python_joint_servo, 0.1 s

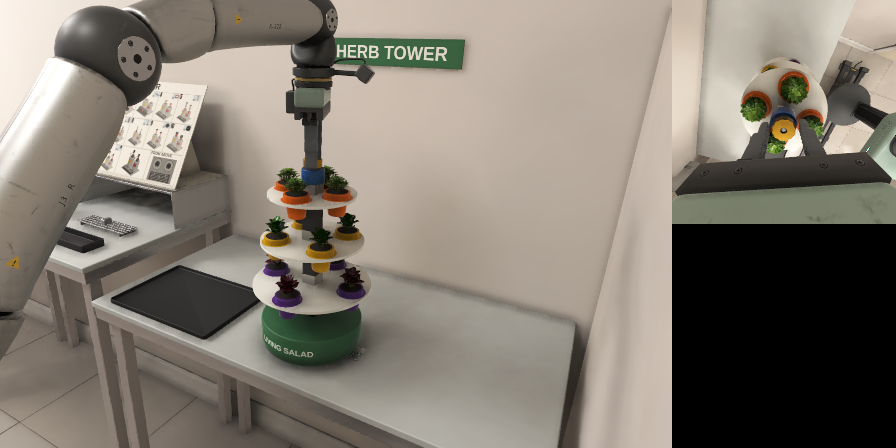R joints 2 33 -3 54 1 92 -118, 638 -39 375, 1 0 -100, -92 -40 -1, 42. Torso joints 435. Base. Camera -58 -470 560, 82 45 -35, 49 -87 2
arm.servo_j([0.042, 0.580, -0.046, 0.941, 0.025, 1.613, -2.061])
arm.gripper.move(0.042)
torso.move(0.435)
base.move(0.000, 0.000, 0.000)

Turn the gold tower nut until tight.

arm.servo_j([0.045, 0.579, -0.037, 0.944, 0.020, 1.609, -2.103])
